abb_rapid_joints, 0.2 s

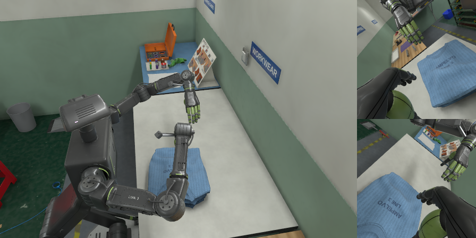R joints 97 31 -70 103 106 -78 -9, 410 -16 280, 0 -6 -100, 12 99 -6, 96, tips 15 -12 123, 21 106 124, 4 106 126, -13 107 122, -28 105 102. L joints 88 49 -62 69 121 -96 -62, 510 260 267, 0 -13 -99, 1 99 -13, 96, tips 15 12 123, 21 -106 124, 4 -106 126, -12 -107 121, -28 -105 102. Torso joints 355. Base. Camera 280 -914 1173, 11 78 -61, 99 -16 -2
T_ROB_R: MoveAbsJ [96.8,31.2,-70.3,102.5,106.0,-77.8,-8.5], vmax, fine, tool0;
T_ROB_R: g_MoveTo 96.0;
T_ROB_R: Set_thumb [14.9,-12.2,123.0];
T_ROB_R: Set_index [21.2,105.7,124.2];
T_ROB_R: Set_middle [3.7,105.8,125.6];
T_ROB_R: Set_ring [-12.5,106.7,121.6];
T_ROB_R: Set_little [-28.2,104.5,102.1];
T_ROB_L: MoveAbsJ [87.7,49.2,-61.8,69.0,121.0,-96.3,-62.0], vmax, fine, tool0;
T_ROB_L: g_MoveTo 96.0;
T_ROB_L: Set_thumb [15.0,12.1,123.1];
T_ROB_L: Set_index [21.2,-105.6,124.3];
T_ROB_L: Set_middle [3.6,-106.3,125.5];
T_ROB_L: Set_ring [-12.5,-107.1,121.4];
T_ROB_L: Set_little [-28.5,-104.8,102.0];
Set_torso [354.7];
Set_base [0.0,0.0,0.0];

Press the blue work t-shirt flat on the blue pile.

T_ROB_R: MoveAbsJ [96.4,37.5,-69.0,101.4,109.4,-80.2,-14.7], vmax, fine, tool0;
T_ROB_R: Set_thumb [15.1,-12.0,123.4];
T_ROB_R: Set_index [21.2,105.5,124.5];
T_ROB_R: Set_middle [3.7,105.9,125.6];
T_ROB_R: Set_ring [-12.5,107.2,121.8];
T_ROB_R: Set_little [-28.1,104.7,102.2];
T_ROB_L: MoveAbsJ [89.6,49.5,-62.1,69.5,120.4,-97.6,-60.3], vmax, fine, tool0;
T_ROB_L: Set_thumb [15.0,12.1,123.2];
T_ROB_L: Set_index [21.1,-105.6,124.5];
T_ROB_L: Set_middle [3.6,-106.5,125.5];
T_ROB_L: Set_ring [-12.4,-106.4,121.2];
T_ROB_L: Set_little [-28.5,-104.9,102.1];
Set_torso [353.2];
Set_base [0.0,0.2,0.0];
